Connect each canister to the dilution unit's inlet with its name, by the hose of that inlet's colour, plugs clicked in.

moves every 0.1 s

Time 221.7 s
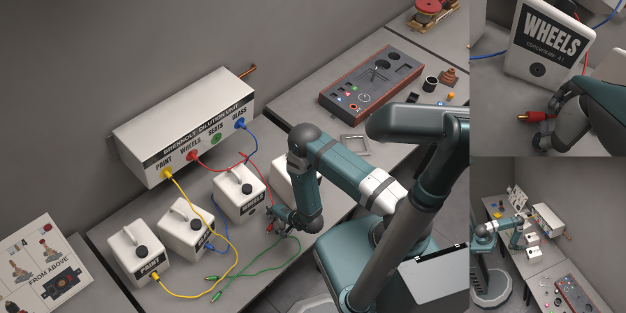C552 R534868454469595498462489592017t517524607i517569608m506543574e549737448

R496501489496508511500
R493501490496507511500
R491501495496507512500
R491501501497508512500
R491501505497508512500
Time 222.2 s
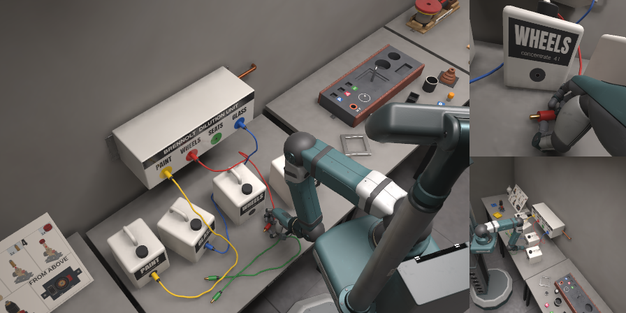C552 R530868451450587497476489597017t517524607i517569608m506543574e547744446

R491501507498506510500
R492500507499504507500
R494500506499502503500
R501501501497501499500
R507502498496501496500
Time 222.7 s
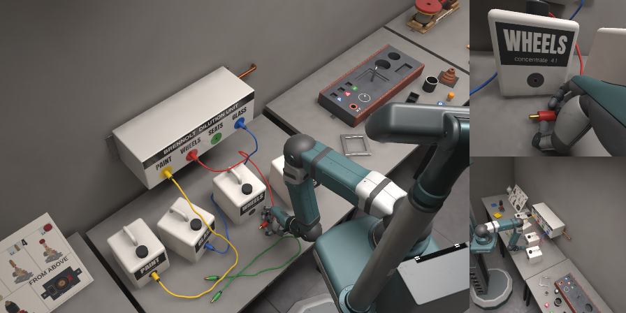C552 R527869453443582497485492599017t517524607i517569608m506543574e547746446

R507501497497501497500
R503500499
hold
hold
hold
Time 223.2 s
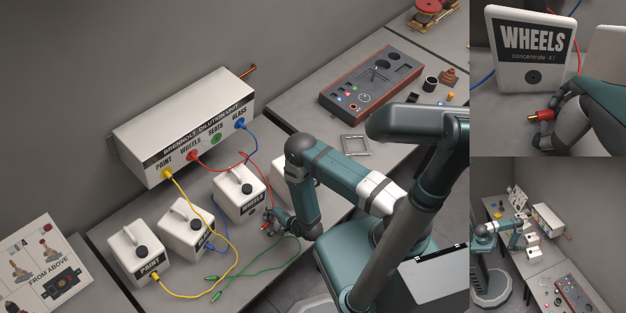C552 R528869453444583496485494599017t517524607i517569608m506543574e547745446

R500489499502497497500
R500480499504494493500
R500482499506491491500
R499489499507489490500
R498493499507488489500
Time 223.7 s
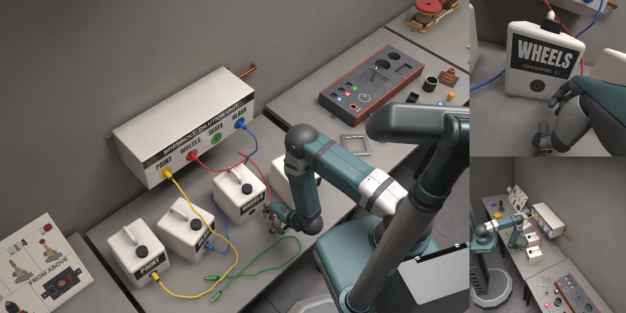C552 R529862453457590497469488594017t517524607i517569608m506543574e547735446

R498494499508487489500
R499495499508487489500
R499495498507487489500
R499495498507487489500
R498496499507487490500
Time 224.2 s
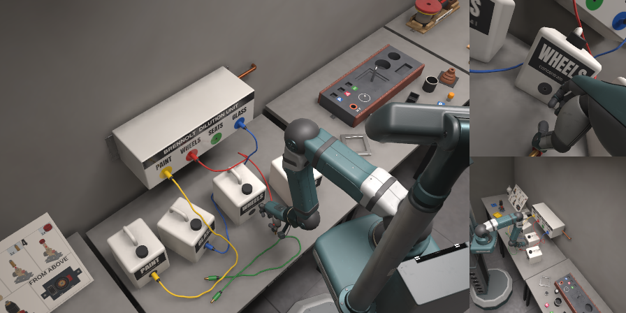C552 R529860452477597503444485582017t517524607i517569608m506543574e546728444

R498496499507487490500
R499495499507487490500
R499495499507487490500
R498496499507487490500
R498496499507486491500
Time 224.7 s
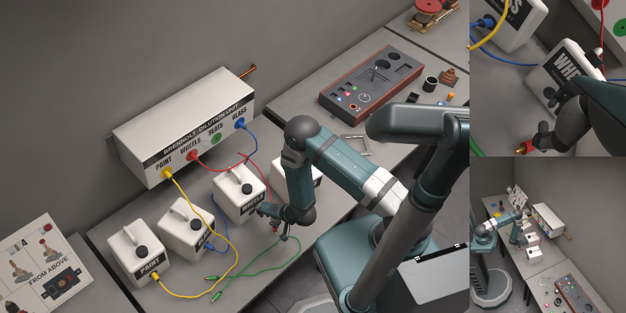C552 R529857452494599513423487563017t517524607i517569608m506543574e545722442

R498496499507486491500
R499496499507486491500
R499496500507486491500
R499498500507486491500
R499501499507487491500
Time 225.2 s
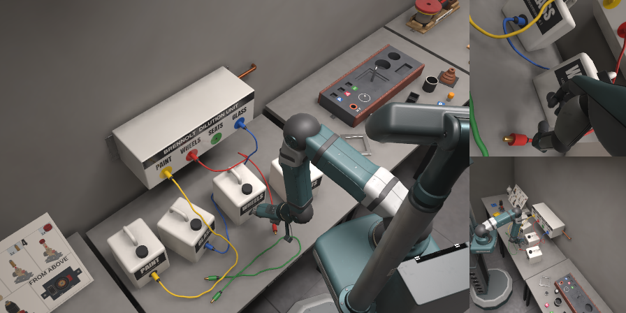C552 R529856452506596527408495539017t517524607i517569608m506543574e544718440

R500509501506489493500
R500516503504492494500
R501513502502496496500
hold
hold
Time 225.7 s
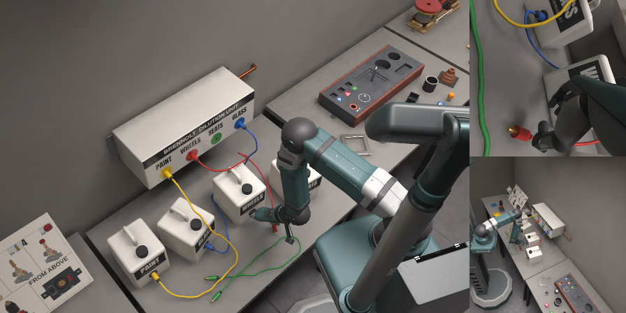C552 R529861453510594532404500529017t517524607i517569608m506543574e543722440

hold
R502500499503497500500t501504500i501496500
R505500497507494499500t501505499i501495498m500500499
R508501495510491499500t501503500i501497500m501500500
R509502495511490499500t501505498i501494498m500500499
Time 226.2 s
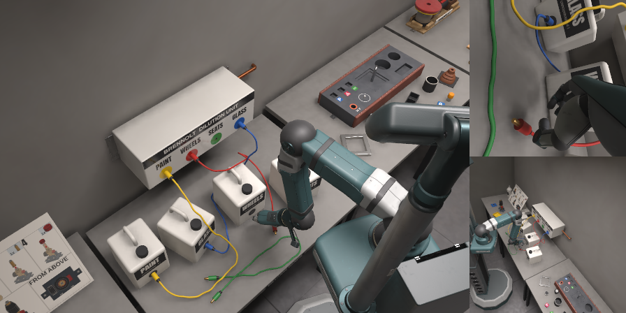C552 R531861452507590544402499519011t518528606i518565607m507543574e542725440

R510504496511491498500t500501500i500500501m500500501
R510506497512491498500t500503498i500496498m500500499
R509509498512491498500t499498501i499503501m500500501
R508512500511493498500t500498501
R507515502508496499500
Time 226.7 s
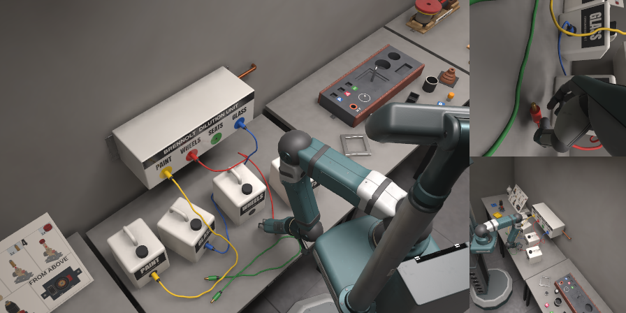C552 R536865452502579562400500504010t517529606i517565608m506543575e542736441

R504516504505498500500
R502510503
hold
R500500500
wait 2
R500499498
